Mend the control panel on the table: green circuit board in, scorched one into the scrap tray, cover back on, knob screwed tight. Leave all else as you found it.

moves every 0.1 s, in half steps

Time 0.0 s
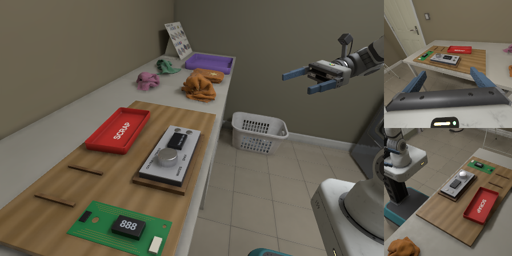C531 R579543393407530479479501598110e626467334

R500500500500500500460
R492502497500500500460
R481504491500500500461
R461510482501500496500
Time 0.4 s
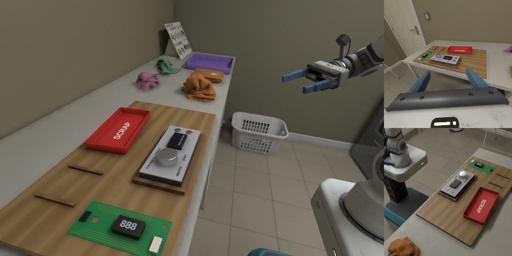C531 R576543392407531479479501598085e626467333

R440518471501502491500
R420526461504502481500
R407534454507504470500
R404538452508506461500
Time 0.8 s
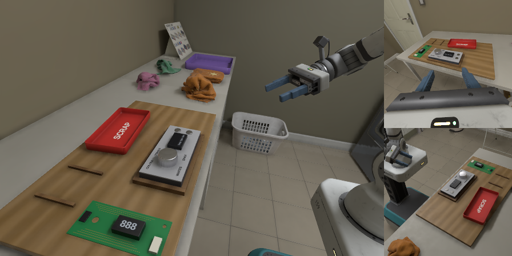C531 R558550384413546483481501598068e627467324

R407538454509506454500
R410538457509506450500
R412536458508508449500
R413532456508508451500
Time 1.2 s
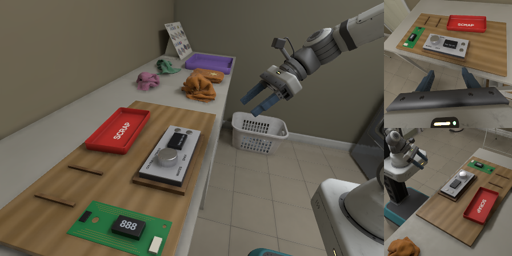C531 R539558375434575490486502599068e632467321

R415530457508506451500
R414530459507506453500
R412530458505506452500
R410530454507506450500
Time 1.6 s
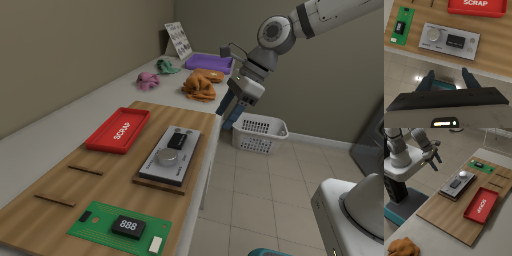C531 R523563367460592495490501599068e620467332

R408532453507508450500
R408532453504508454500
R407530454503506462500
R409528455502504474500
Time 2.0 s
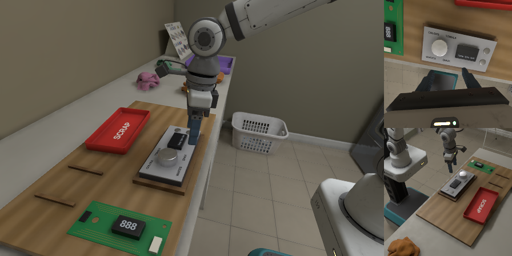C531 R500570356495600500496500600068e590474337

R416528459501502486500
R436526468499502494500
R464524481498500499500
R488518493
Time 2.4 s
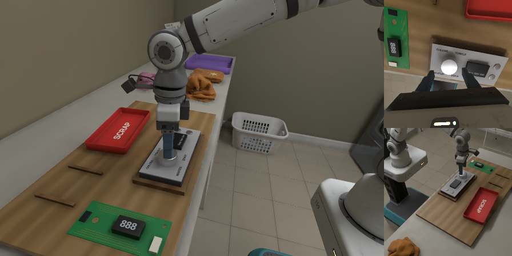C531 R489576350500600500496500600068e574481337

R497508498
R500502500
hold
hold
hold
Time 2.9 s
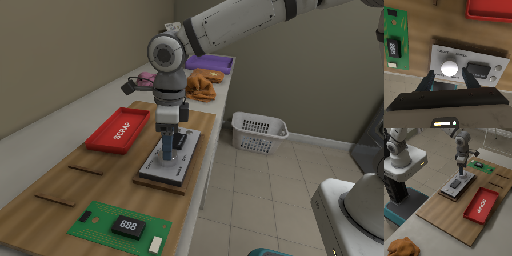C531 R489577350500600500496500600068e573482337

R499508504
R498520506503502500500
R498532506
R499538502
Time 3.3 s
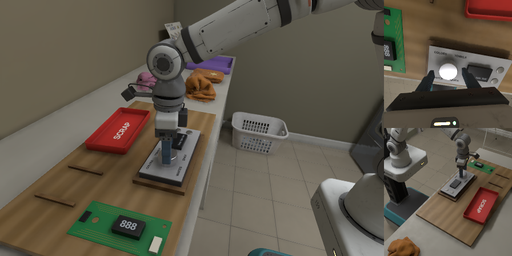C531 R488581351500600501497499600068e572483337

R502534501
R500526500499500502460
R500514500499500502460
R500506500500500500460
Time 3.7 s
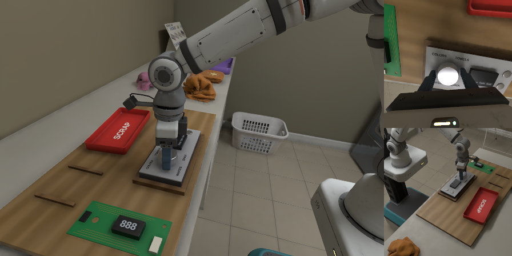C531 R488586351499600500497500600057e570484338

R500502500500500500460
R500500500500500500460
R500500500500500500490
R500500500500500500490
R500500500500500500490
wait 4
R500500500500472500500
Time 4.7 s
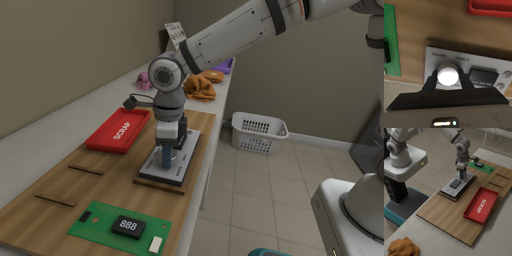C531 R488586351499600501497499600049e569484338

R500500500500442500500
R500500500500414500500
R500500500500396500500
R500500500500388500500
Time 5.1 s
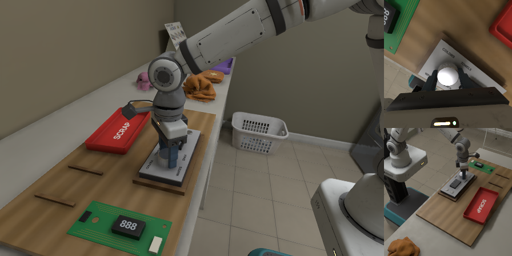C531 R488586351499600501443499582049e569484338

R500500500500388500500
R500500500500388500500
R500500500500386500500
R500500500500386500500
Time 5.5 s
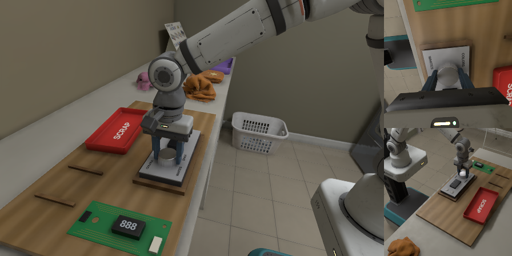C531 R488586351499600501403499524049e570484338

R500500500500386500500
R500500500500386500500
R500500500500386500500
R500500500500386500500
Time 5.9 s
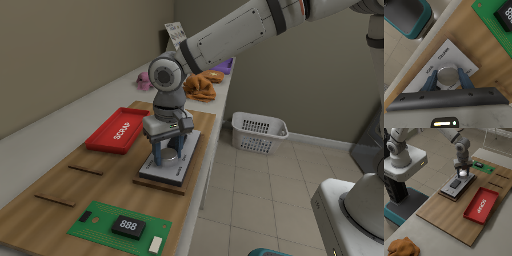C531 R488586351499600501423500436049e570484338

R500500500500386500500
R500500500500386500500
R500500500500388500500
R500500500500388500500
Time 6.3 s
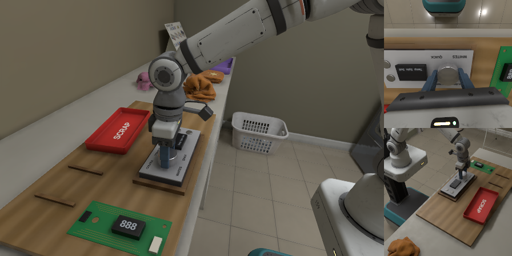C531 R488586351499600501496501400049e570484338

R500500500500386500500
R500500500500386500500
R500500500500386500500
R500500500500386500500
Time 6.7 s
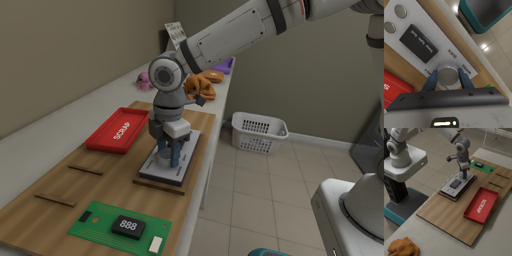C531 R488586351499600501571501430049e570484338

R500500500500386500500
R500500500500386500500
R500500500500386500500
R500500500500388500500
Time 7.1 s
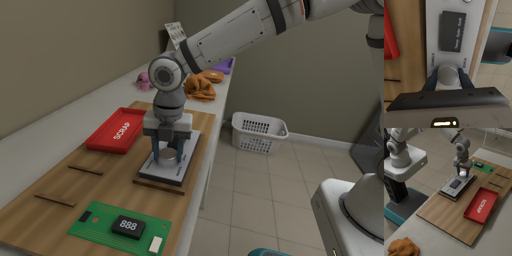C531 R488586351499600501600501506049e570484338

R500500500500388500500
R500500500500386500500
R500500500500388500500
R500500500500404500500
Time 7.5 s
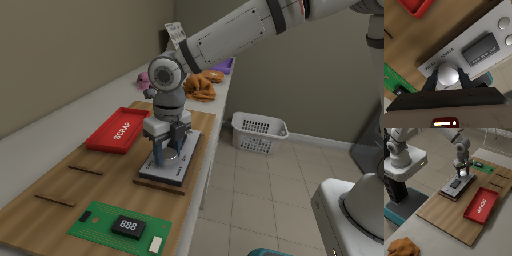C531 R488586351499600501564500577049e570484338

R500500500500432500510
R500500500500486500500
R500500500500540500500
R500500500500582500500
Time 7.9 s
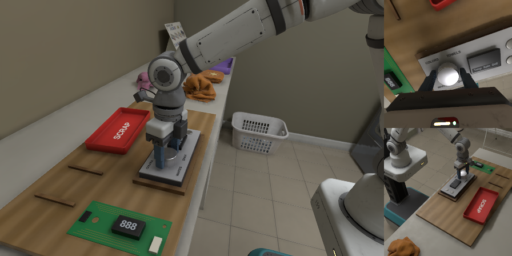C531 R488586351499600501552500586059e570484338

R500500500500604500500
R500500500500612500500
R500500500500614500500
R500498500500614500500
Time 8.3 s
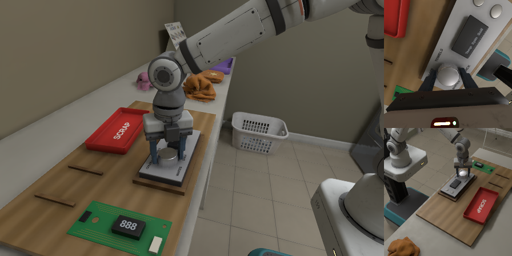C531 R488586351499600500597501523059e569484338

R500498500500614500500
R500500500500612500500
R500500500500612500500
R503500500500614500500
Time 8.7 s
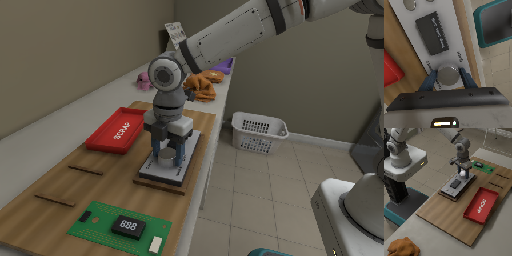C531 R488586351499600501583501444059e570484338

R503498500500614500500
R500500500500614500500
R500500500500614500500
R500500500498614499500
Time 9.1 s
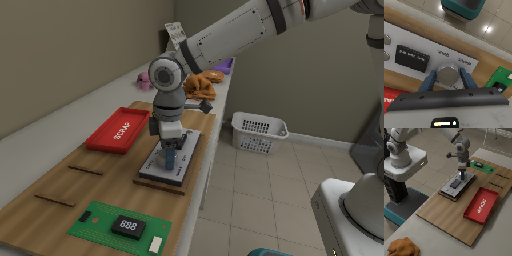C531 R488586351499600501514501401059e570484338

R500498500500612500500
R500500500500612500500
R500500500500614500500
R500500500500614500500
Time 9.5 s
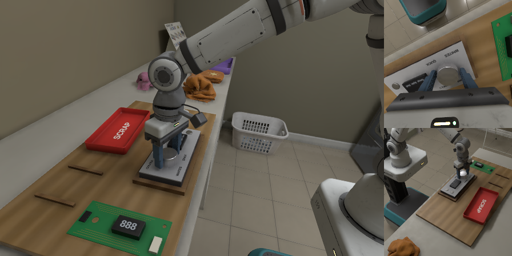C531 R488586351499600501437500423059e570484338

R500500500500614500500
R500500500500614500500
R500498500500614500500
R500498500500612500500
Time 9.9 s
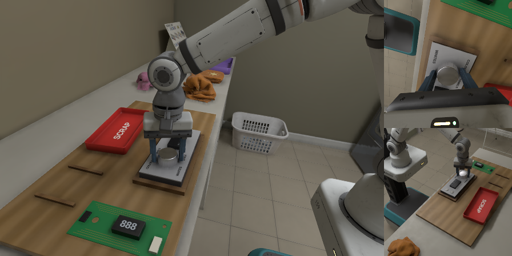C531 R488586351500600501400500495059e569484338

R500500500500612500500
R500500500500614500500
R500500500500614500500
R500500500500614500500
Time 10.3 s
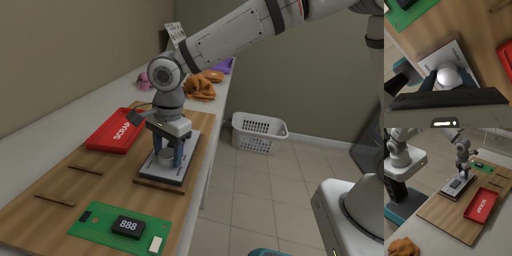C531 R488586351500600500429500570059e569484338

R500500500502610501500
R500500500502594501500
R501498498500574500500
R503498500500542500500
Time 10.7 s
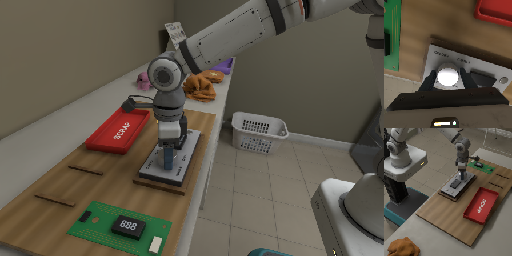C531 R488586351500600501490499600059e569484338

R502500501500516500500
R500500500
hold
R500500500500494500460
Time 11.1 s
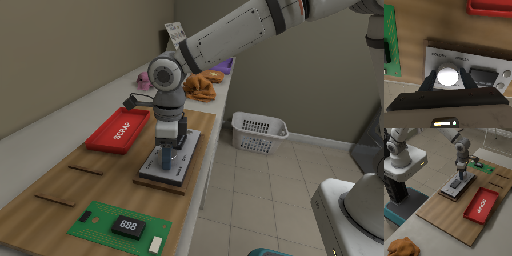C531 R488586351500600501498499600059e569484338

R500500500500472500460
R500500500500444500460
R500498500500416500460
R500498500500396500490
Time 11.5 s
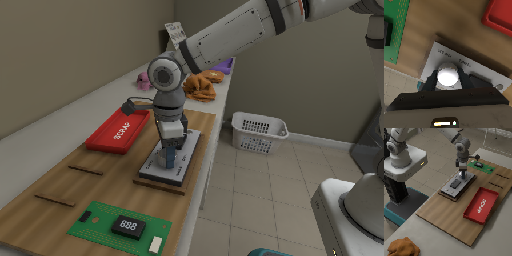C531 R488586351500600501461499592050e569484338

R500498500500388500490
R500498500500386500490
R500498500500386500500
R500498500500386500500
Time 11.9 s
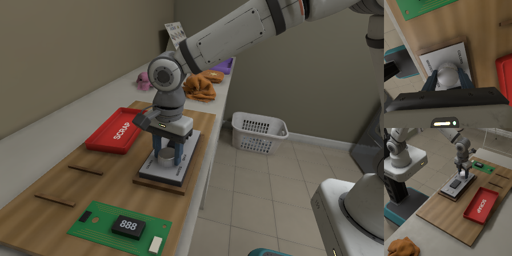C531 R488586351500600501406499534050e569484338

R500498500500386500500
R500498500500386500500
R500498500500388500500
R500498500500388500500
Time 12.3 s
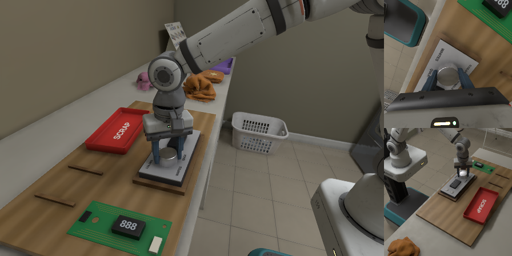C531 R488586351499600501412500453050e570484338

R500498500500386500500
R500498500500386500500
R500498500500386500500
R500498500500386500500
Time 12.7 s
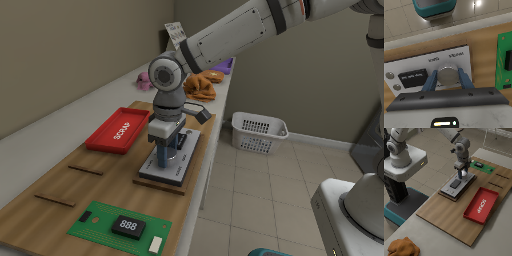C531 R488586351499600501475500403050e570484338

R500498500500386500500
R500498500500386500500
R500498500500386500500
R500498500500388500500
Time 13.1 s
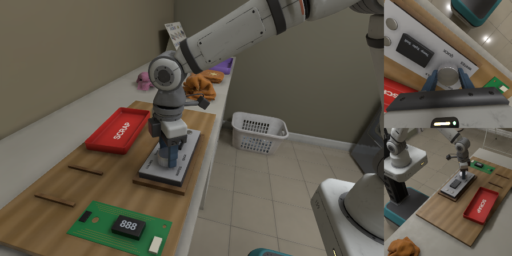C531 R488586351499600501555501417050e570484338

R501498498500388500500
R501498498500386500500
R500498500500386500500
R500498500500386500500
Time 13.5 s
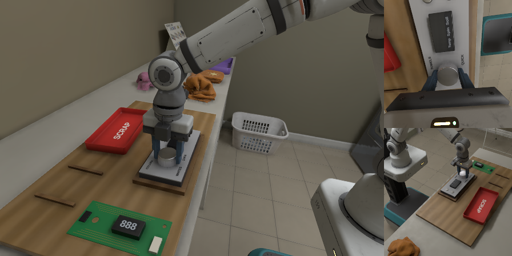C531 R488586351499600500599501484050e570484338

R500498500500386500500
R500498500500386500500
R500498500500386500500
R500498500500390500500
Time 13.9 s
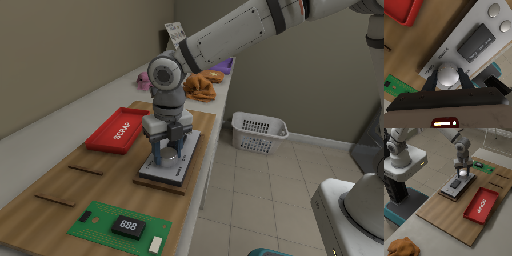C531 R488586351500600500578500563050e570484338

R500498500500406500500
R502498501500430500510
R502498501500484500500
R500498500500538500500
